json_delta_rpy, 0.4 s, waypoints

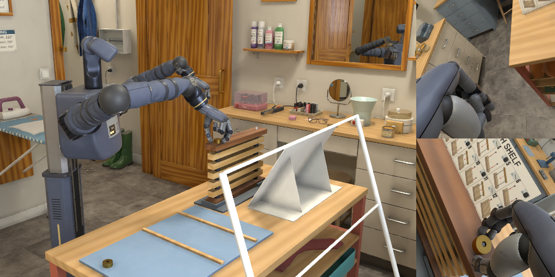R 569 -150 256, 0 0 -100, 99 12 0, 31, tips 14 24 124, 24 70 125, 6 70 125, -10 42 58, -22 41 53. L 422 430 274, 3 0 -100, -100 3 -3, 0, tips 21 -44 80, 17 -47 124, 6 -44 74, -10 -40 66, -22 -39 60. Base. Camera 760 -1720 687, -14 96 -26, 99 14 0

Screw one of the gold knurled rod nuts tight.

{"right": {"position": {"x": 2.7, "y": -0.7, "z": 0.0}, "rotation": {"roll": 0.2, "pitch": -0.2, "yaw": 42.9}, "thumb": {"thumb_x": 0.0, "thumb_y": -1.0, "thumb_z": 0.0}, "middle": {"middle_x": 0.0, "middle_y": -0.1, "middle_z": 0.0}, "ring": {"ring_x": 0.1, "ring_y": -0.9, "ring_z": 3.2}, "little": {"little_x": 1.0, "little_y": -1.0, "little_z": 2.0}}, "left": {"position": {"x": 0.4, "y": 0.3, "z": -0.4}, "rotation": {"roll": 0.0, "pitch": 0.1, "yaw": 0.0}, "thumb": {"thumb_x": 0.0, "thumb_y": 0.5, "thumb_z": -0.1}, "index": {"index_x": -0.8, "index_y": -1.3, "index_z": 0.4}, "middle": {"middle_x": 0.2, "middle_y": 0.7, "middle_z": 0.6}, "ring": {"ring_x": 0.0, "ring_y": 0.0, "ring_z": -0.1}, "little": {"little_x": 0.0, "little_y": 0.0, "little_z": -0.1}}, "base": {"forward": 0.0, "left": 0.1, "turn_left": 0.0}}
